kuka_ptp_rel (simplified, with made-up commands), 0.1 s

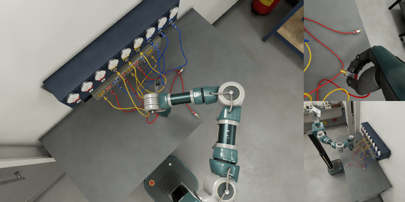R joints 95 58 -112 108 -93 90 12, 463 -264 212, 31 18 -94, -71 -61 -35, 10, tips 17 32 123, 24 57 125, 7 58 124, -10 42 56, -22 42 51. Torso joints 866. Base. Camera 326 -86 1322, 16 -15 -97, -69 -72 0

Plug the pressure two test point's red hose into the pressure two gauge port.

PTP_REL {A1 0.59, A2 -0.70, A3 1.31, A4 0.26, A5 -0.30, A6 -1.22, A7 -4.54}
GRIP(0.0)
